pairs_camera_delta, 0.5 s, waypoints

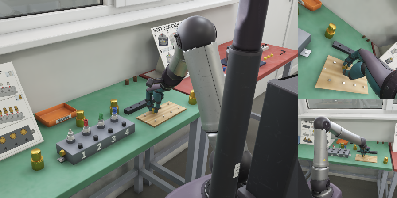R 20 41 1298, -2 90 44, -58 -37 73, 11, tips 15 33 124, 24 57 125, 7 61 126, -10 40 66, -21 39 60. Base. Camera 644, 2 -90 -44

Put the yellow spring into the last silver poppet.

position x=+0 y=+0 z=-1 rotation rx=-0.1 ry=+0.0 rz=+0.0 grip=-11 thumb thumb_x=+0 thumb_y=+4 thumb_z=-1 index index_x=-1 index_y=-3 index_z=-1 middle middle_x=+0 middle_y=-4 middle_z=-1 ring ring_x=+0 ring_y=+0 ring_z=-3 little little_x=+0 little_y=+0 little_z=-2 | base forward=+0 left=+0 turn_left=+0.0
